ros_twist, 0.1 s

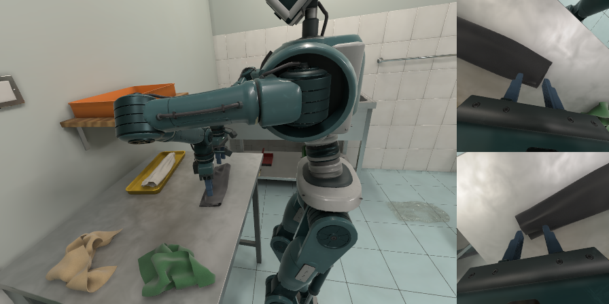R 383 -189 882, 0 0 -100, 9 100 0, 40. L 353 45 880, 0 1 -100, -34 94 0, 40. Base. Camera 64 645 1330, 29 -86 -42, -96 -27 -10

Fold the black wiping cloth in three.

right_twist: {linear: {x: -0.004, y: 0.008, z: -0.014}, angular: {x: 0.00, y: 0.00, z: 0.57}}
right_gripper: {position: 0.040}
left_twist: {linear: {x: -0.005, y: -0.008, z: -0.006}, angular: {x: 0.00, y: 0.00, z: -0.52}}
left_gripper: {position: 0.040}
cmd_vel: {linear: {x: 0.000, y: 0.000}, angular: {z: 0.00}}
